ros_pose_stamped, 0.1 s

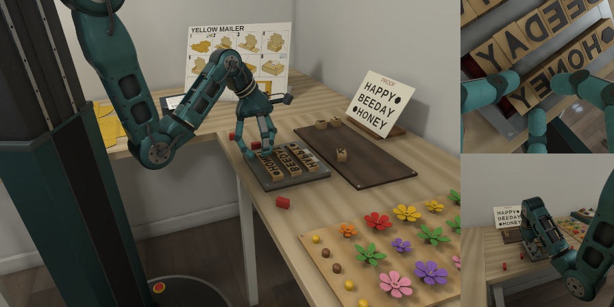R 348 157 891, 17 -36 -92, -58 -79 20, 35, tips 0 -27 152, 20 11 151, -24 14 152. Base. Camera 434 -594 1317, -19 85 -49, 98 17 -9
pose: {position: {x: 0.3483, y: 0.1569, z: 0.8905}, orientation: {x: 0.935, y: -0.289, z: 0.138, w: 0.152}}
gripper: {position: 0.0354}
thumb: {thumb_x: 0.0000, thumb_y: -0.0275, thumb_z: 0.1523}
index: {index_x: 0.0198, index_y: 0.0114, index_z: 0.1505}
middle: {middle_x: -0.0240, middle_y: 0.0139, middle_z: 0.1522}
base: {forward: 0.0000, left: 0.0000, turn_left: 0.000}

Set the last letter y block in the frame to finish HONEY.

pose: {position: {x: 0.3521, y: 0.1555, z: 0.9012}, orientation: {x: 0.937, y: -0.289, z: 0.129, w: 0.149}}
gripper: {position: 0.0360}
thumb: {thumb_x: 0.0000, thumb_y: -0.0279, thumb_z: 0.1522}
index: {index_x: 0.0210, index_y: 0.0120, index_z: 0.1510}
middle: {middle_x: -0.0239, middle_y: 0.0137, middle_z: 0.1524}
base: {forward: -0.0001, left: 0.0000, turn_left: 0.001}
